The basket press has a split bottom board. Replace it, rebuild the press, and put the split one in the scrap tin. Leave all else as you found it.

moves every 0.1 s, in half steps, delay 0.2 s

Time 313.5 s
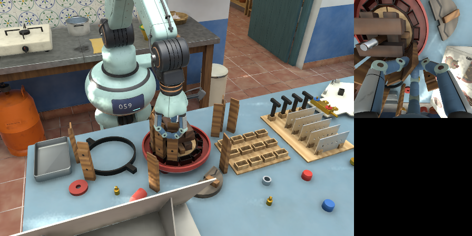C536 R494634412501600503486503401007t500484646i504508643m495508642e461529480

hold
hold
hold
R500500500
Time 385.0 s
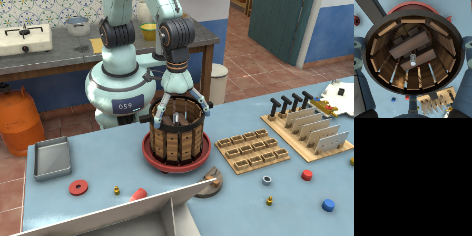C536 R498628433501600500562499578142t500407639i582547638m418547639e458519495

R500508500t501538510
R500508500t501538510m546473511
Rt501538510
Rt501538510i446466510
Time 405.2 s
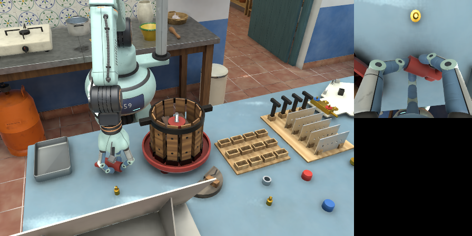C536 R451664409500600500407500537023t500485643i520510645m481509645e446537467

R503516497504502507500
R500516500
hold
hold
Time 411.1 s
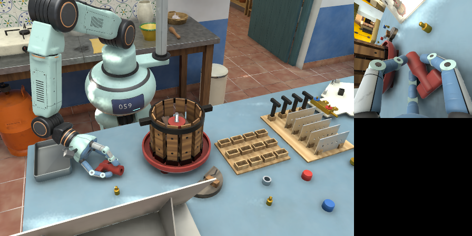C536 R447665410585540466462591515029t500481647i521512649m478511649e411558456

Rt500514492i476488485m524487485
Rt500512494i477489487m524489486
Rt500510495
Ri478490488
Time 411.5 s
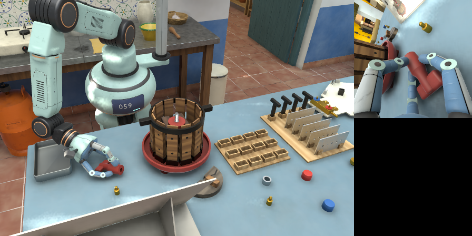C536 R447666410585540466462591515025t500484643i520509645m479509646e411558455

hold
Ri477491488
hold
R500498500
Rm525490486
hold
R498496500t500508496
R498484500i477491488
R500474500m525490486
R500482500i476492487
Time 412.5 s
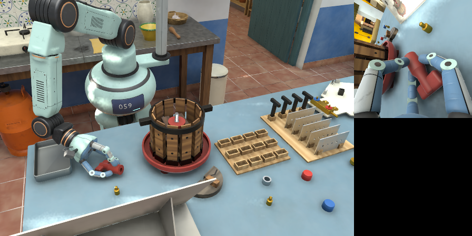C536 R447665410585540466462591515025t500484643i520509645m479510646e411558456

R500494500t500505498
R500498500i475492487m524492487
hold
R500498500499498502500
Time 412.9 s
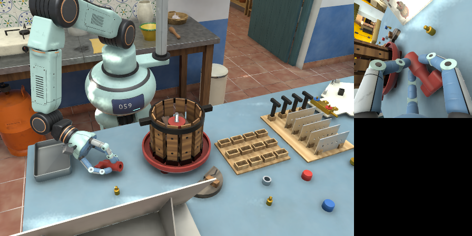C536 R447662410585540466462591515022t500486642i520509645m480509645e411555457

R500498500483490513500m525492486
R502496500463482526500t500504498i475493486
R504496499449472536500
R504496499441464542500m525493486
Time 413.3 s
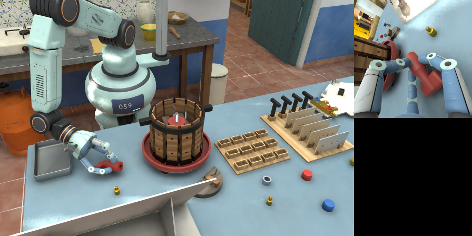C536 R447662410584542466459591509022t500487642i520509645m480509645e412554457

R504498499437458545500i475493487
R506496499438456547500t500504499m526493486
R506496499438452547500
R506496499439450545500t500503499
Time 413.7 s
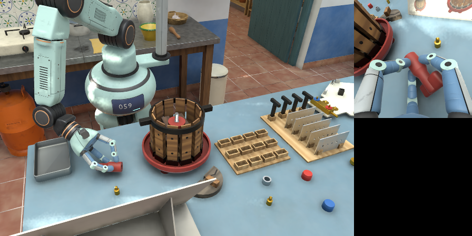C536 R448662409579552467439568460022t500487642i520510645m480509646e415549460

R506496499443448544500m527494485
R506496499444446546500i475492486
R503496497447446543500
R505496497447442543500m527495486
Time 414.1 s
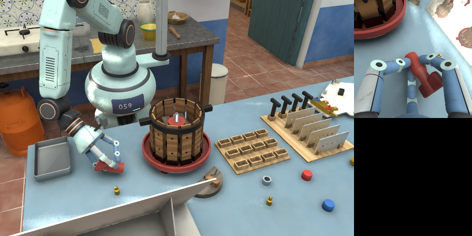C536 R449662409571563469448518417022t500486642i519510645m480508645e420543462

R506498499449440544500m527496486
R506498499451438544500t500503499
R506496499455436541500m528496486
R506496499455434541500m528496485
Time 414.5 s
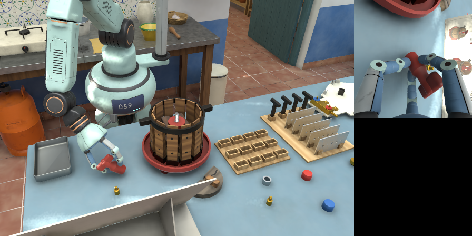C536 R450662408562573471490471405022t500486642i519510645m480508645e425539465

R506496499459434540500
R506496499464438536500t500503498i474493486m529495484
R504496499477462522500m528496485
R500498500492488508500i475495487
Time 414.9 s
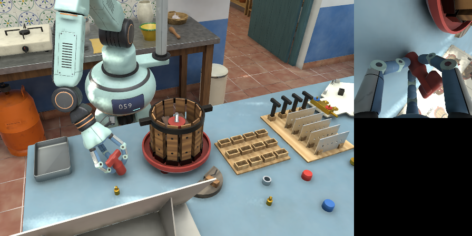C536 R451662408552581474546447428022t500486643i520509645m480508645e430536468

Rt500502499
hold
R500498502500496500500
R502498501492482508500i474495487
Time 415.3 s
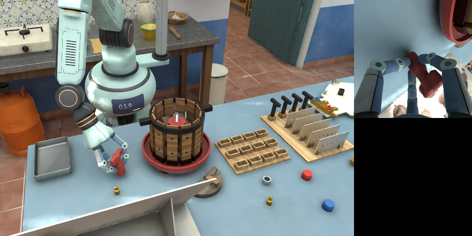C536 R451662408548584474562446443022t500485643i520508645m480509645e431535468

R502498500484470517500i474496487m528495485
R502498500487476514500
hold
Rm528496485
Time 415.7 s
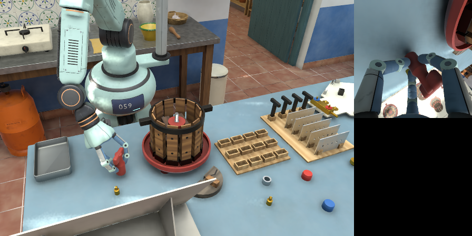C536 R452662408546585475574448457022t500485643i520508645m480509645e432534469

hold
Rt500501500
R500506500501500496500i474497487
R500514498503500495500
R500518498
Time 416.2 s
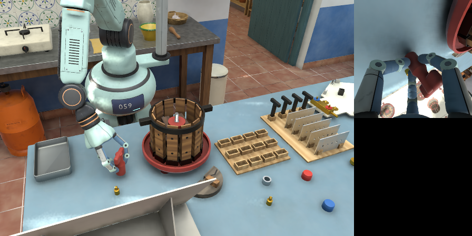C536 R452662408545586475575448459022t500485643i520508645m480509645e433534469

R500518500500502498500
R500510500
R498502500500500500500m527496486
Ri473497487m527496486
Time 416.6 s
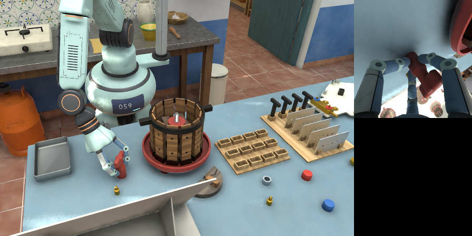C536 R452666408547585476574447458023t500485643i520508645m480509645e432537466

hold
R500498500i473498487
Rm527496486
Rt500500499
Rt500499500
R500500500t500499500i476498489m523496488
Rt500501500i490498496m510498496
Rt500500501i501500500m499500500
Rt500498500i502502500m498501500
Rt500495500i504503500m497503500
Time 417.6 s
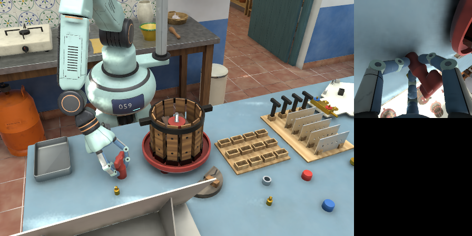C536 R452666408547585476574447458024t500485643i521508645m480509645e432537466

Rt500488502i506506501m494505501
Rt500488503i506507501m494506501
Rt500490503i503504501m496504501
Rt500494502
R500494500
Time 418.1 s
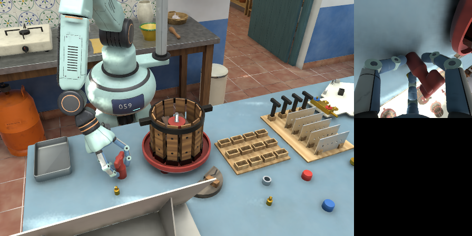C536 R452666408547585476574447458036t500477644i525512645m476512646e432537466

R500488500t500494500i502502500m498502500
R500482500t500496500
R500480500t500496500i503502500m497502500
R500484500t500495500i504503500m495503500
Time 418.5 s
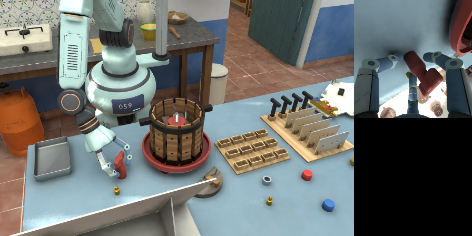C536 R452664408547585476574447458047t500469647i528515646m473515646e432537467

R500488500m496502500
R500492500t500492500i507504500m493504500
hold
R500498500
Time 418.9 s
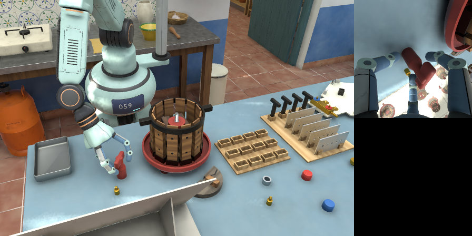C536 R452661408547585476574447458058t500463646i532518646m468518647e432534469

hold
hold
hold
R500474500
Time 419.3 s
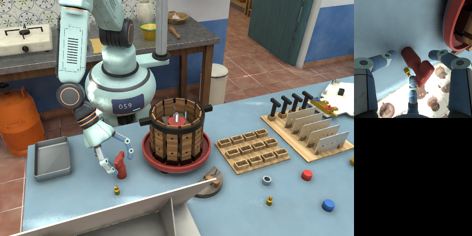C536 R452660408547585476574447458069t500457646i536521646m464521646e432534469

R500448500500498500500
R500432502498492507500
R500430500496480516500
R504446499491458531500
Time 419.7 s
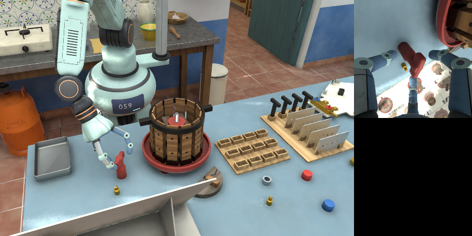C536 R452655408547585476574447459069t500457646i537521646m463521646e433531473

R506470499490438542500
R507486496491428546500
R509494494495424545500
R509502494501422543500
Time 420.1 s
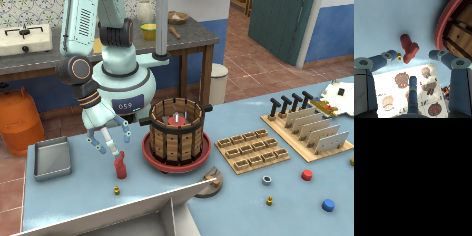C536 R452643408532593484594467493069t500457646i537521646m463521646e437525480

R509508494504424540500
R509510496507436533500
R507510496506454523500
R504508499505476511500
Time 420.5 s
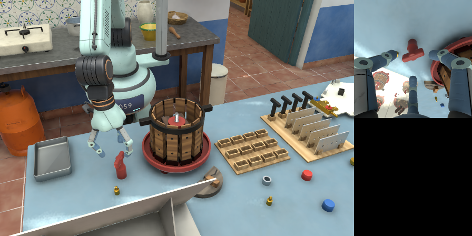C536 R453644407507600497588495548069t500457646i537521646m463521646e443527478

R500504500
hold
R500500500500500500500
R500502500500498500500
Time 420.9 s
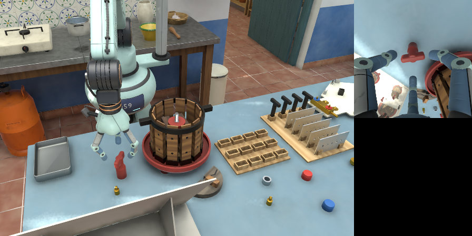C536 R453645407500600500579500561069t500457646i537521646m463521646e446529475

R500520500500494500500
R500542498500488500500
R501556498500484500500
R501560498498484500500t500506500i495497500m505497500
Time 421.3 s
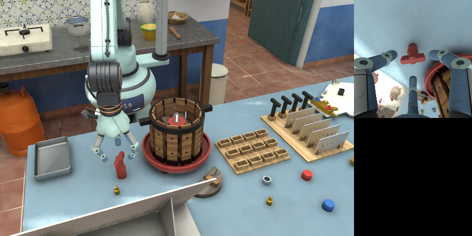C536 R453647407500600500578500563069t500457646i537521646m463521646e446530474

R500558500498490500500t500503500i496498500m504498500
R500554500500496500500t500515497i482490495m518489495
R500546500t500505500i496498500m504497500
R500540500t500504501i497498501m503498501
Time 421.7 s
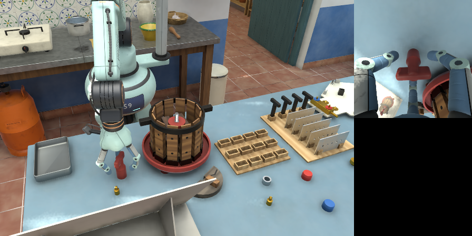C536 R454661406500600500571500571062t500461646i534519646m467519647e447536468

R500524500t500500501i500500502m501500501
Rt500515495i482489493m519490492
Rt500501500i499500500m501500500
Rt500508498i491495497m509495497
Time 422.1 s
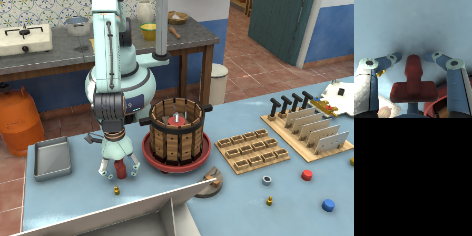C536 R454668406500600500570500571049t500467647i528516646m472516646e448540464

Rt500513495i483491492m517490492
Rt500528486i468482478m532481478
Rt500527485i468481475m533481475
Rt500525486i468482476m532483476
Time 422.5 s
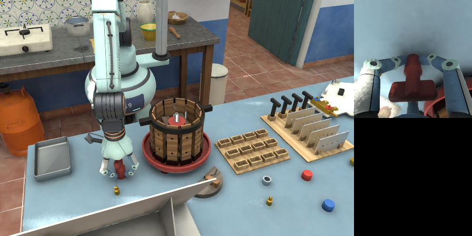C536 R454668406500600500571500571025t500479643i518510643m482509643e448540464

hold
Rm531484476
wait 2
R500480502500498500500
R500458502500496500500
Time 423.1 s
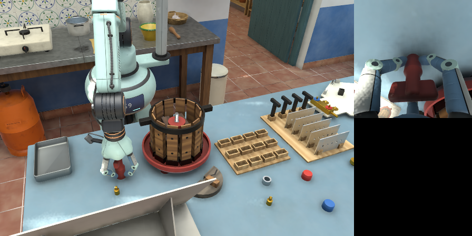C536 R454668406500600500571500571023t500480643i518510643m483508643e448540464

R500434500500488500500
R500414500500478500500
R500390500500468500500
R500378502500464500500i467483475m532485476
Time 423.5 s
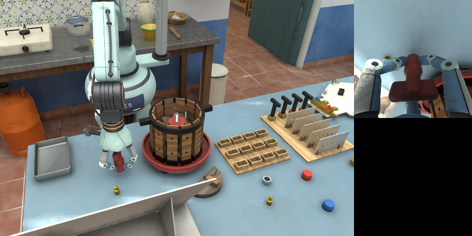C536 R454657406500600500566500575023t500480643i518510643m484508643e447536468

R503374503500462500500
R512380507500460500500
R541396524502454501500
R569420542502452501500
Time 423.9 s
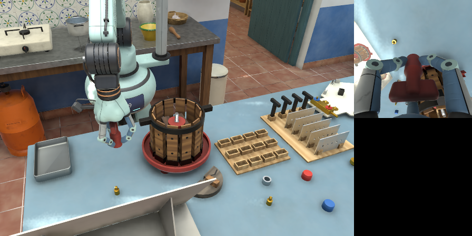C536 R454631407500600499543501590023t500480643i518510643m484509643e446525480

R591456555500456500500
R602484560500460500500
R608498565502460500500
R605502564502464500500
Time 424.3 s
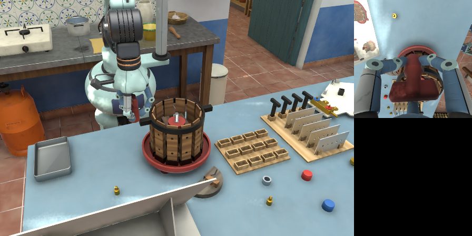C536 R470617416500600499509501600023t500480643i518510643m484509643e448518492

R598504559501466498500
R584506553501470498500
R554518534502482500500
R524530514
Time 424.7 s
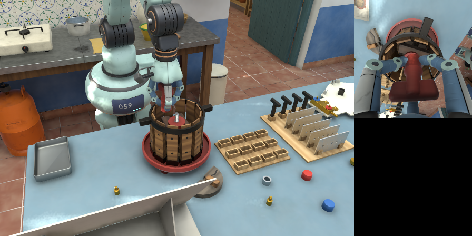C536 R492618429500600500482500598023t500480643i518510643m484509643e454517498

R507524502500498498500
hold
hold
hold
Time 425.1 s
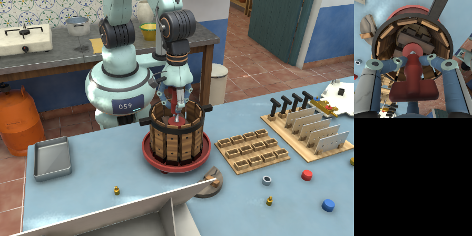C536 R497623433500600500476500597023t500480643i518510643m484509643e457518497

hold
R500502498500502500500t500523487i467483474m532486476
R500508500500504500500
R500510500500504500500
R500508500500504500500
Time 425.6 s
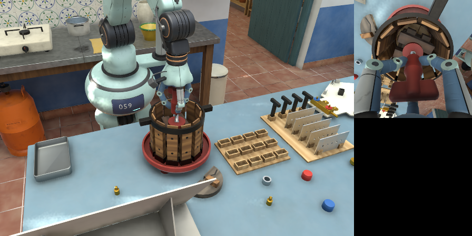C536 R497623433500600500477500597023t500480643i518510643m484509643e457518497

R500508500500504500500
R500512500500504500500
R500498500500500500500
Ri466483474m531486478
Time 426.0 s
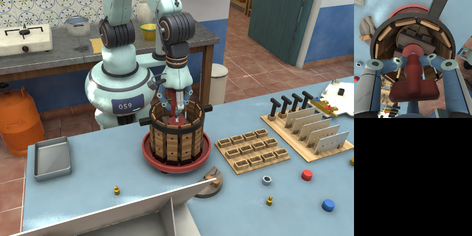C536 R497625432500600500480500598023t500481643i518510643m484509643e457518496

hold
hold
hold
hold
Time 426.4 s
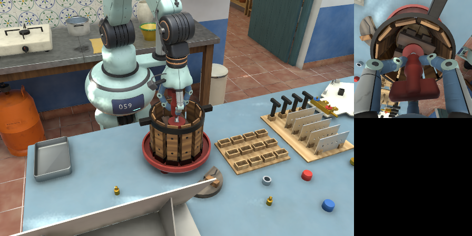C536 R497625432500600500480500598023t500480643i518510643m484510642e457518496

R500500502500506500500
R503502503500510500500
R501502504
Ri465483473
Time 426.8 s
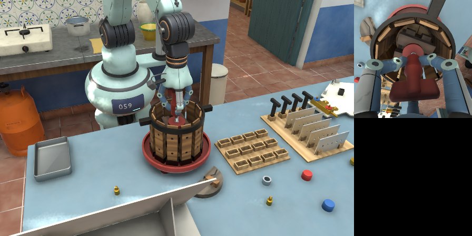C536 R497625433500600500483500599023t500480643i518510643m484510643e457518497

hold
R498498499
hold
R498496500
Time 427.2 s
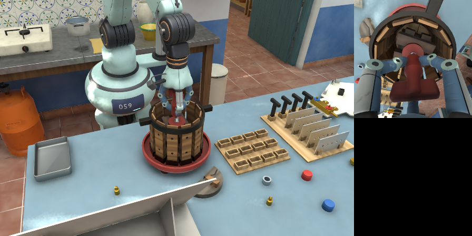C536 R498625433500600500484500599023t500480643i518510643m484510643e457518497

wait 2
R498498500
R498502500
R498508500
R498510500
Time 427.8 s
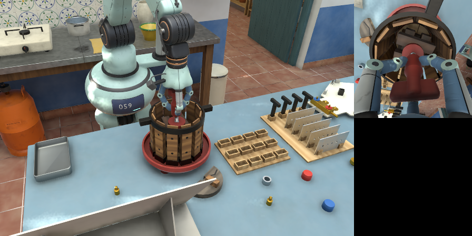C536 R497625433500600500484500599023t500481643i518510643m484510643e457518497

R498510500
R498510500t501522488i465483472
R498512500
R498510500
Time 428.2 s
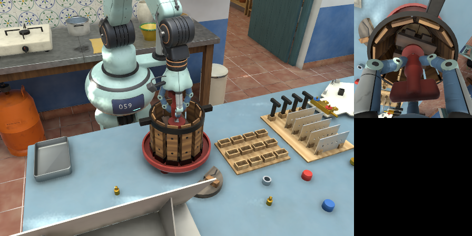C536 R497627433500600500484501599023t500481643i518510643m484510643e458518496

R498506500
hold
hold
R496502501502544500500
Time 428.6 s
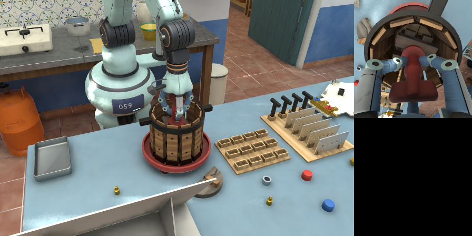C536 R498629433500600500484500599023t500481643i517511643m483509643e458519495

R496502501502588500500
R496502501500604500500t501522488m533486476
R496502501500604500500
R497502503502604500500
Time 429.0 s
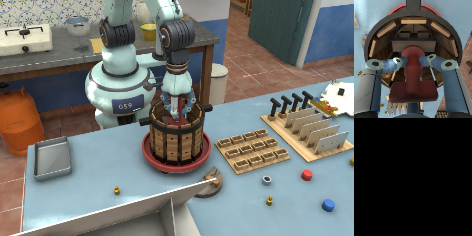C536 R498629433500600500515500599023t500481643i517511643m483509643e458519495

R497502503502604500500
R497502503502604500500
R499502502502604500500
R499502502502604500500
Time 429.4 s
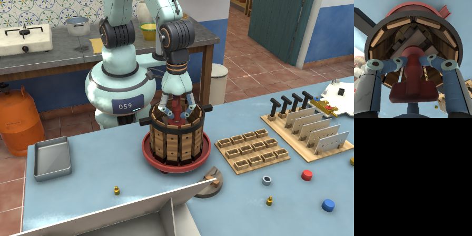C536 R497629432500600500581500559023t500481643i517511643m483510643e458519495

R499502502500606500500
R499502502500604500500
R499502502502602500500
R500502502502604500500
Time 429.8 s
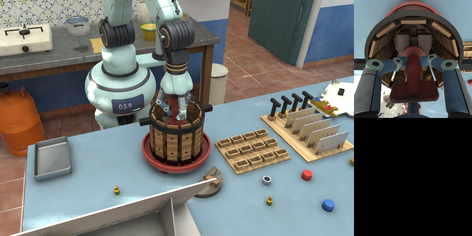C536 R497629432500600500597500475023t500481643i517511643m483510643e458519495

R500502502500596500500t501521488i465482471m533486476
R500502502500560500500
R500502502500520500500
hold
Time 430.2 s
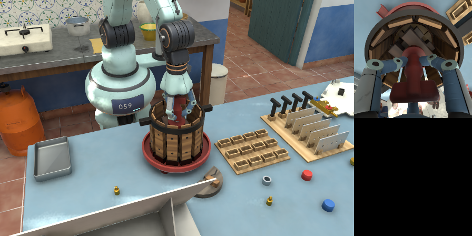C536 R497630433500600500561500421023t500481643i517511643m484510643e459519494

hold
R500498500500500500500
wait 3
R500500500t501518491i468484477m529486481
Rt500508497i485493493m514495494
Rt500499500i500500501m500500501
Rt500497500i502501500m498501500
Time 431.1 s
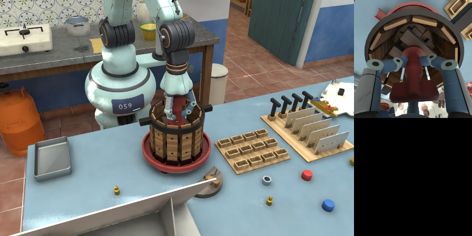C536 R497630433500600500553500415023t500481643i518511643m483510643e459519494

Rt500496500i503502500m497502500
Rt500483502i514508501m485509501
Rt500481502i518510501m480512501
Rt500485502i515508502m484509502
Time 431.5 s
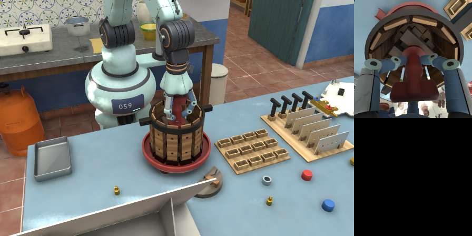C536 R497629433500600500553500415029t500478644i520512644m481511644e458519495

Rt500493501i507504501m492504501
Ri502501501
hold
R500482502t500499500
R500460502
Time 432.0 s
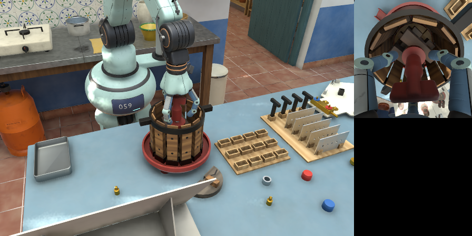C536 R497630433500600500553500415067t500459646i536521646m464521646e458519494

R500436500
R500422500
R500426500
R500444500
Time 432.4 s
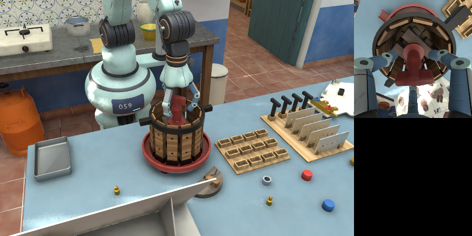C536 R497622433500600500553500415068t500458646i536521646m464521646e457517498

R502468500
hold
hold
R534502487
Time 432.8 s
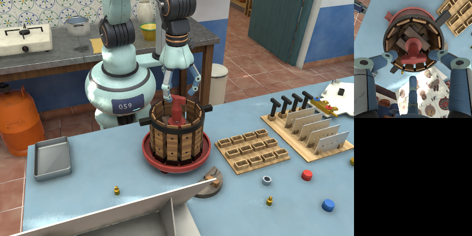C536 R497609433500600500553500415068t500458646i536521646m464521646e454515502

R564506477
R549524483
R521536493
R512526484500500498500
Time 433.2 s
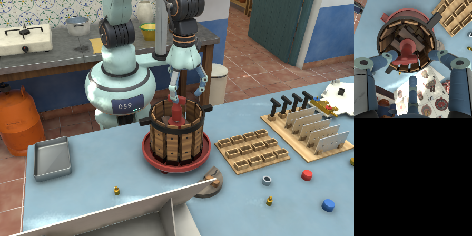C536 R504609430499600500553500415068t500458646i536521646m464521646e458517498

R519508468
R511502456
R496502453
R477500460
